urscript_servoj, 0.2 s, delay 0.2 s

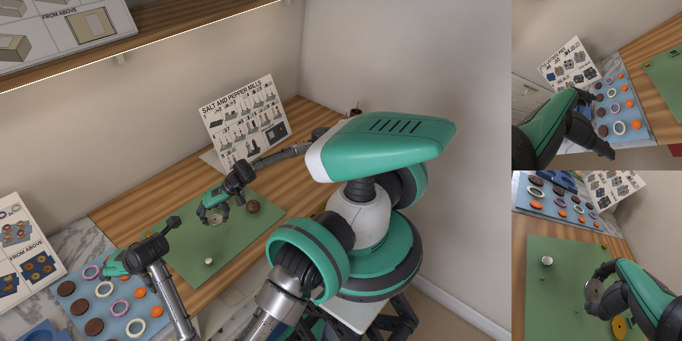R joints 82 17 -83 100 56 -65 37, 454 131 85, 0 0 -100, 66 75 0, 43, tips 16 17 124, 25 75 125, 6 76 125, -10 43 56, -22 42 51. L joints -4 55 56 126 64 -108 16, 342 480 239, 0 0 -100, -96 -26 0, 96, tips 15 12 123, 21 -106 124, 4 -106 125, -13 -107 122, -28 -104 102. Torso joints 264. Base. Camera -231 654 1037, 52 -55 -65, -73 -69 0
servoj([1.4250, 0.2913, -1.4446, 1.7445, 0.9688, -1.1268, 0.6442]) # right
rq_move(139) # right
set_thumb([0.016, 0.017, 0.124]) # right
set_index([0.025, 0.075, 0.125]) # right
set_middle([0.006, 0.076, 0.125]) # right
set_ring([-0.010, 0.043, 0.056]) # right
set_little([-0.022, 0.042, 0.051]) # right
servoj([-0.0636, 0.9633, 0.9696, 2.2041, 1.1094, -1.8801, 0.2809]) # left
rq_move(0) # left
set_thumb([0.015, 0.012, 0.123]) # left
set_index([0.021, -0.106, 0.124]) # left
set_middle([0.004, -0.106, 0.125]) # left
set_ring([-0.013, -0.107, 0.122]) # left
set_little([-0.028, -0.104, 0.102]) # left
set_torso([0.264])
set_base([0.000, 0.000, 0.0000])

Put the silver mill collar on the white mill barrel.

servoj([1.4338, 0.5974, -1.3780, 1.9170, 1.1037, -1.1193, 0.5078]) # right
rq_move(179) # right
set_thumb([0.017, 0.041, 0.118]) # right
set_index([0.023, 0.062, 0.123]) # right
set_middle([0.006, 0.063, 0.122]) # right
servoj([-0.0641, 0.9630, 0.9701, 2.2052, 1.1086, -1.8807, 0.2808]) # left
